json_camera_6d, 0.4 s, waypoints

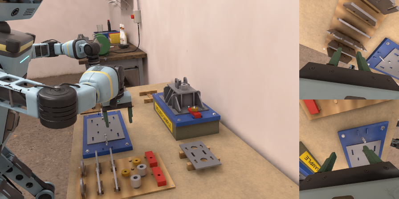R -125 91 1048, 5 88 47, -96 17 -21, 84. L -312 -90 1526, 7 95 32, 47 25 -85, 46. Base. Camera 536, -7 -94 -33
{"right": {"position": [-0.125, 0.091, 1.048], "rotation": [0.266, 0.438, -0.859, -0.963, 0.165, -0.214], "gripper": 0.084}, "left": {"position": [-0.312, -0.090, 1.526], "rotation": [0.879, -0.207, 0.429, 0.471, 0.253, -0.845], "gripper": 0.046}, "base": [0.000, 0.000, 0.000]}

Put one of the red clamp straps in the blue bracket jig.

{"right": {"position": [-0.103, 0.101, 1.030], "rotation": [-0.253, 0.447, -0.858, -0.966, -0.067, 0.250], "gripper": 0.076}, "left": {"position": [-0.313, -0.088, 1.535], "rotation": [0.879, -0.209, 0.429, 0.472, 0.257, -0.843], "gripper": 0.046}, "base": [0.001, 0.001, 0.000]}
